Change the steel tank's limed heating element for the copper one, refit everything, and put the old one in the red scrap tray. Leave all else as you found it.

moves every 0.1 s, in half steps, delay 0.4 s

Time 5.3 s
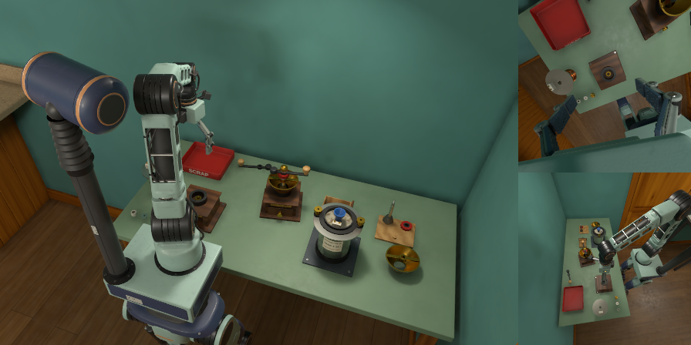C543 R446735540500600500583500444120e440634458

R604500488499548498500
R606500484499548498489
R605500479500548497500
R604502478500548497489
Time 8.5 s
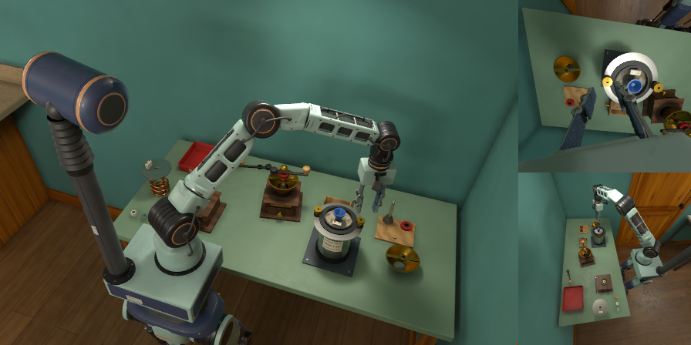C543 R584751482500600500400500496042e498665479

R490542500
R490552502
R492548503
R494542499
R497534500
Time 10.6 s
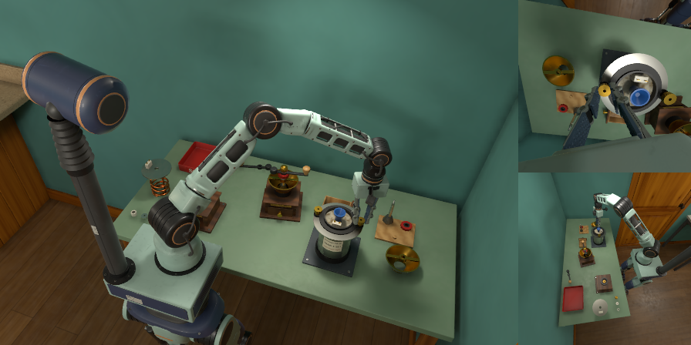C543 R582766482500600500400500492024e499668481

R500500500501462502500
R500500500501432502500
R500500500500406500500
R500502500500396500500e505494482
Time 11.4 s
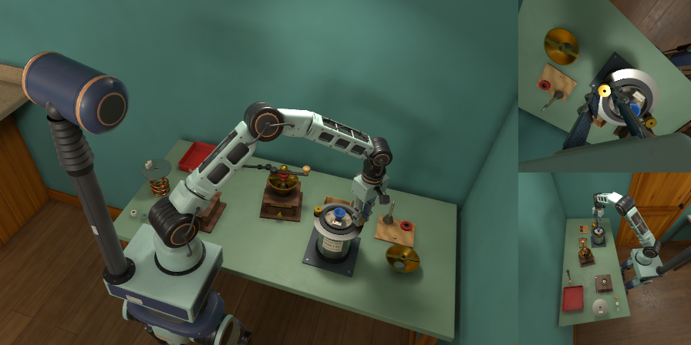C543 R582766482500600500421500438024e500666477

R501502502501394502500
R500502503503396500500
R500502503503394500500
R500502503503394500500
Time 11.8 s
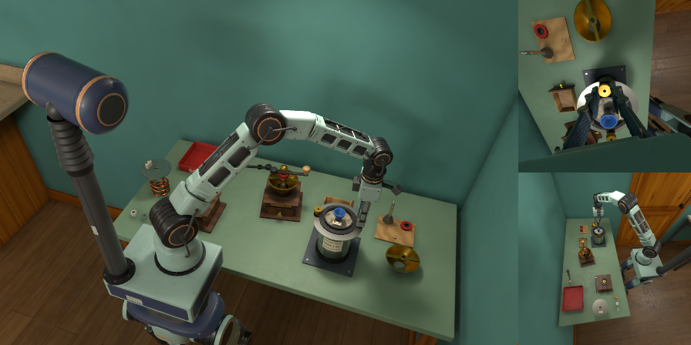C543 R582766482500600499489499401024e501665472

R500502503502394503500
R500502503502394503500
R500502503504394502500
R500502503503394500500
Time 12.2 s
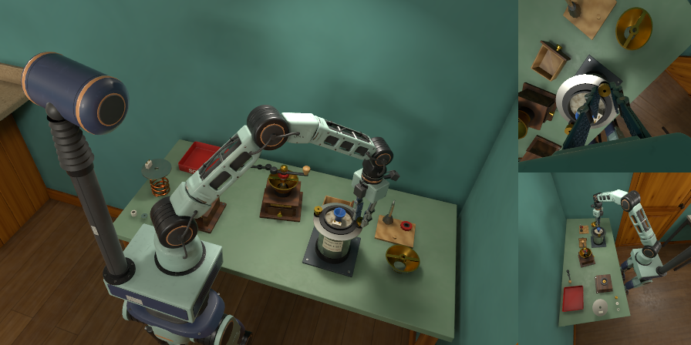C543 R582766482501600499570499428024e503663465

R498502504503394500500
R498502504503394500500
R498502504501394502500
R498502504502394503500
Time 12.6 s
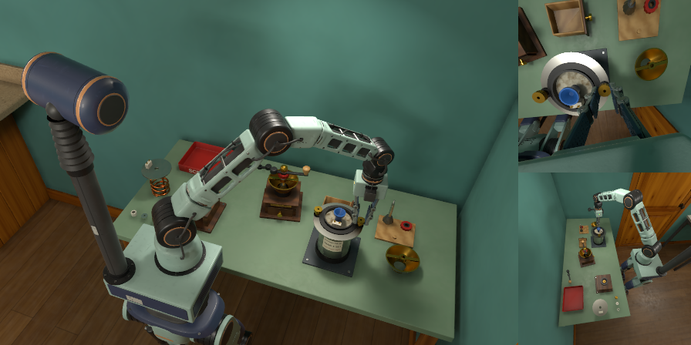C543 R582766482500600499600500500024e505663460

R498502504504394502500
R498502504504394502500
R498502504503400500500
R498502504503438500500
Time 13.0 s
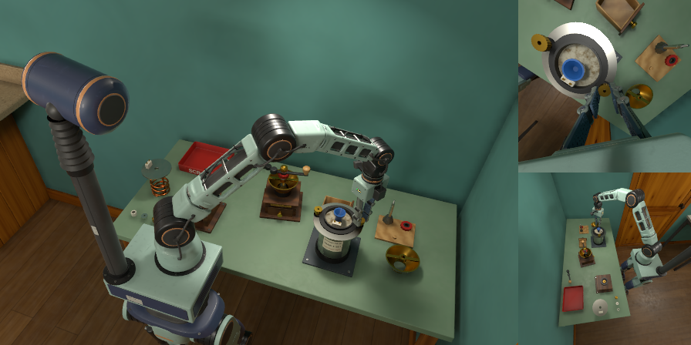C543 R583766482501600499577500563024e506663456

hold
hold
R498502504501500502500
hold
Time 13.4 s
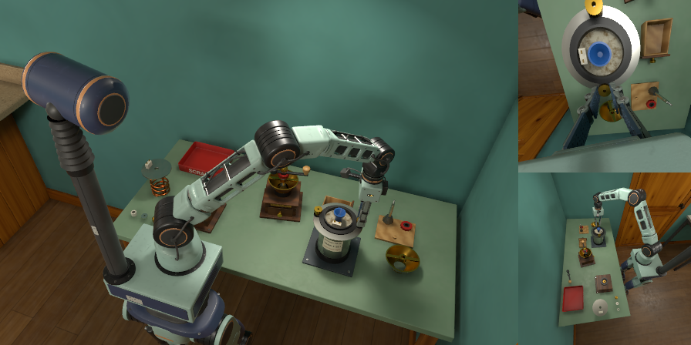C543 R583766482501600499514501599024e508664450

hold
R500500500500500500500
hold
hold
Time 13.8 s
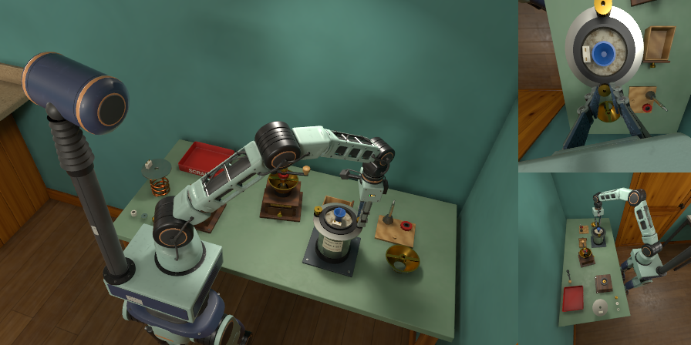C543 R583766482500600499510501599024e508664450

hold
R500502503501514502510
R498502504501530502500
R498502504500562500500
R499500498499592498500
R499500498500606500500
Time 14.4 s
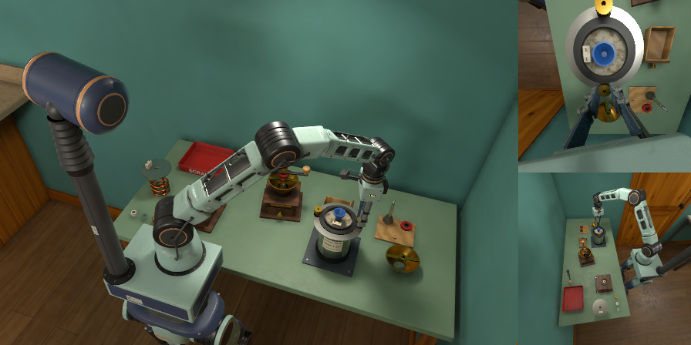C543 R583766482500600499513501599025e508664450

R502500499498608501500
R502500499498610501500
R500500500497610500500
R500500500497608500500
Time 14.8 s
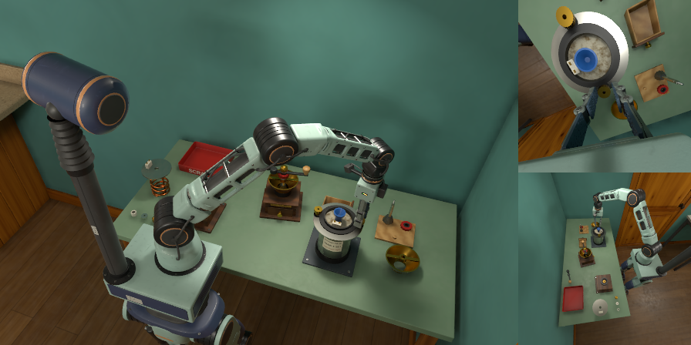C543 R582766482500600500567500574035e506663454

R500500500500606500500
R500500500500608500500
R500500500498608501500
R500500500498608501500
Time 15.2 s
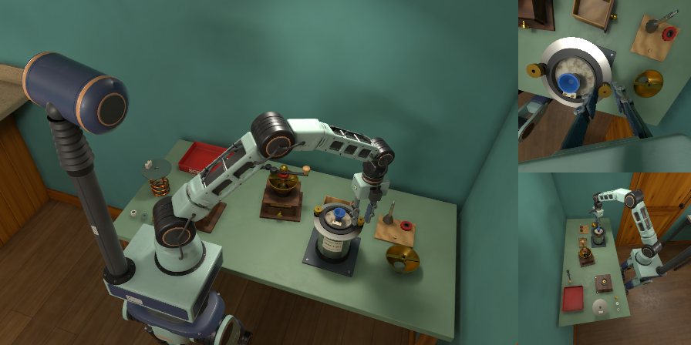C543 R582766482500600500600500501035e505663460

R502500499497608500500
R499500498497610500500
R500500500498610501500
R500502500500610500500
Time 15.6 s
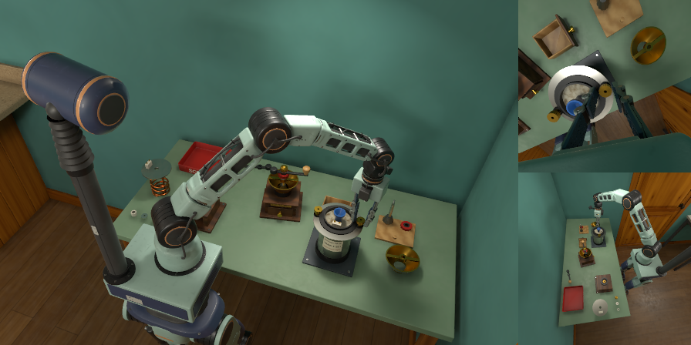C543 R582766482500600500577500436035e504663464

R500502500499608498500
R500500500497608500500
R500498500498608501500
R502500499500608500500
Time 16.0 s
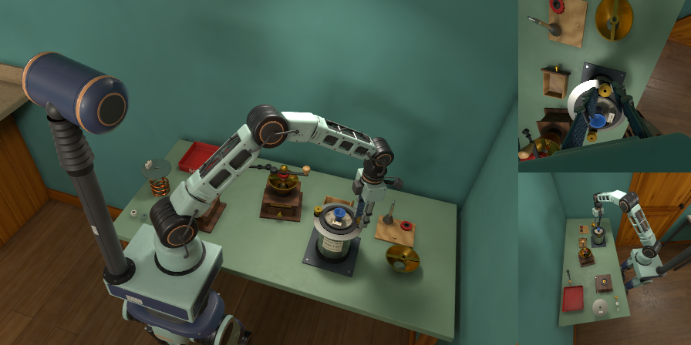C543 R582766482500600500495500400035e502665471

R500500500499610498500
R500500500497608500500
R500500500498608501500
R502500499500608500500
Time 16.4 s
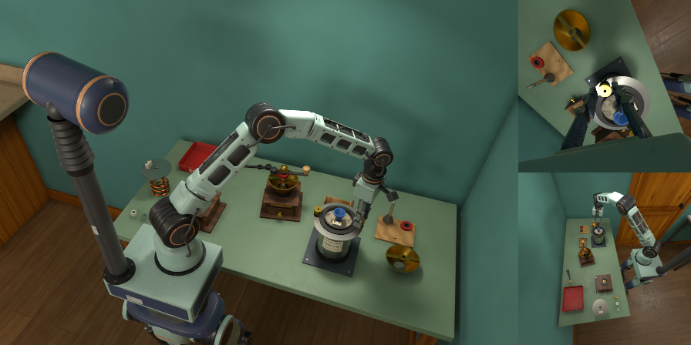C543 R582766482500600500432500427035e501666475

R500500500499608498500
R500500500499610498500
R500500500500604500483
R500498500500574500500
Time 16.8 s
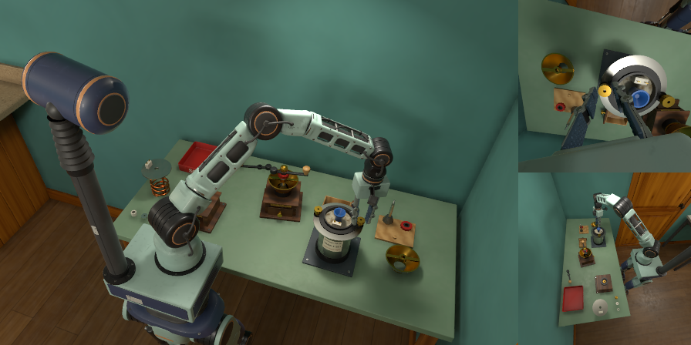C543 R582766482499600500400499500035e500669481

R500498500498534501500
R500500500500474500500
R500500500500422500500
R500500500500398500500
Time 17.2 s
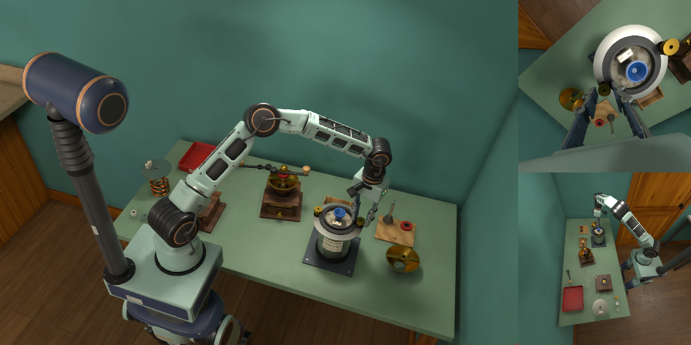C543 R582766482500600501431500573029e498672486

R500500500500394500500
R500500500503396500500
R500500500503394500500
R500500500501396502500
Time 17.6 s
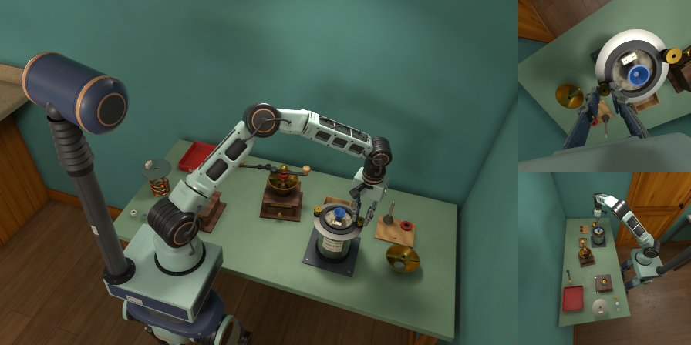C543 R582766482500600500407500537024e499670484

R500500500501394502500
R500502500503396500500
R500502500501396502500
R500502500501396502500
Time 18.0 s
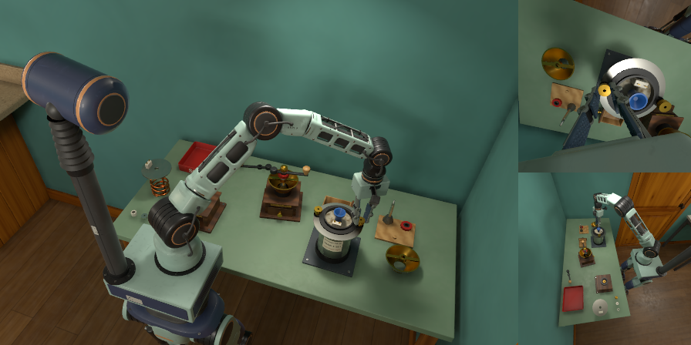C543 R582766482500600500408500461024e500667478

R501502502501394502500
R501502502501396502500
R501502502503396500500
R501502502503394500500
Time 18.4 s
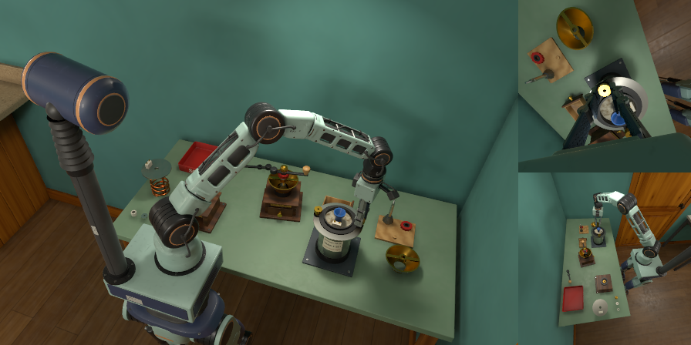C543 R582766482500600500463500407024e501665472

R501502502503396500500
R501502502503394500500
R500502503503396500500
R500502503501394502500
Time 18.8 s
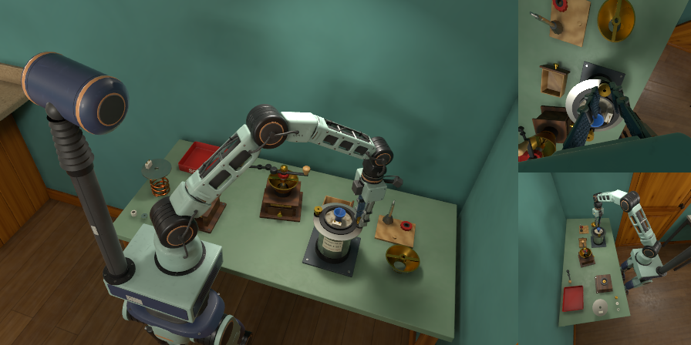C543 R582766482500600499539499408024e502663467

R500502503502396503500
R500502503504396502500
R500502503504394502500
R498502504503394500500
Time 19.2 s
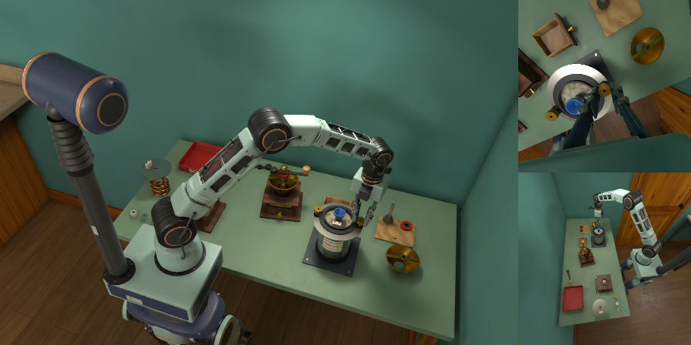C543 R582765481501600499593499463024e504663461

R498502504503394500500
R498502504501396502500
R498502504503394500500e507504483
R498502504504394502500
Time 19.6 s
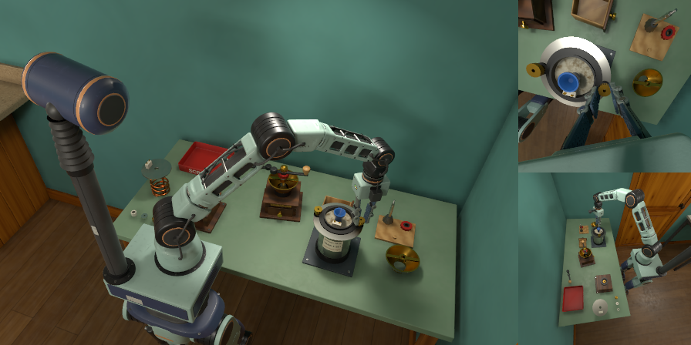C543 R583765481501600500592500540024e506663456

R498502504501404502500
R498502504501440502500
R498502504501478502500
hold
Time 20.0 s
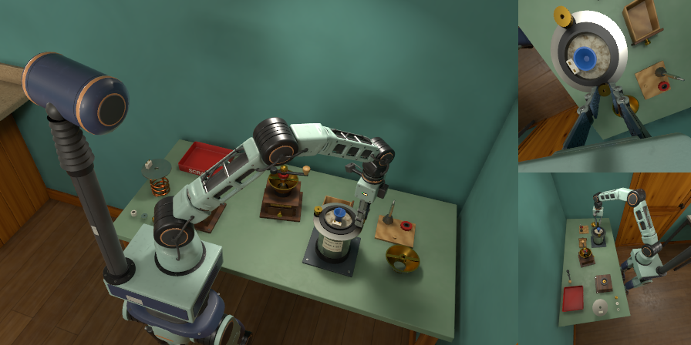C543 R583765481500600499537500593024e507664451

hold
R500500500500500500500
hold
hold
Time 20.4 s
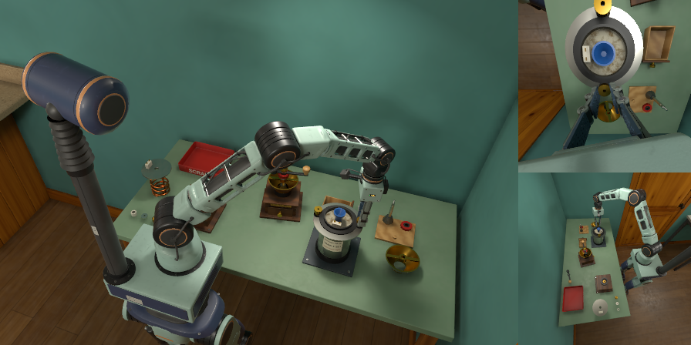C543 R583765482500600499510501599024e508664450

hold
R498502501501512502510
R497502502501530502500
R498502501500562500500
R500500500499590498500
R500500500498604501500
R500500500498610501500
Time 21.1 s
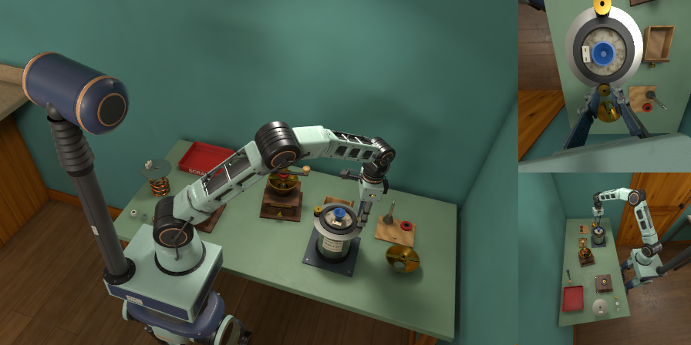C543 R583766482500600500513500599027e508664450

R500500500497610500500
R500500500497610500500
R500500500500608500500
R500500500500608500500
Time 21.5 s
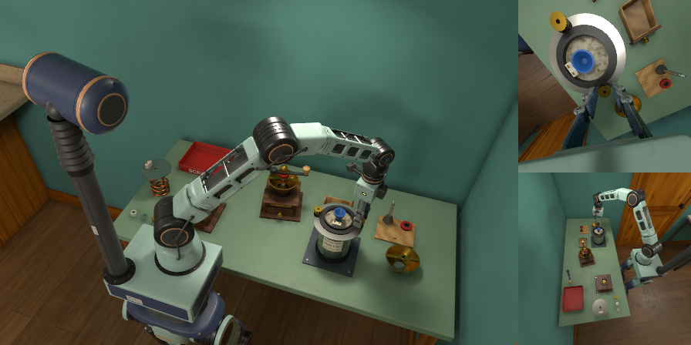C543 R582766482500600500574500567035e506663455

R500500500498606501500
R500500500498608501500
R502500499497608500500
R499500498497610500500
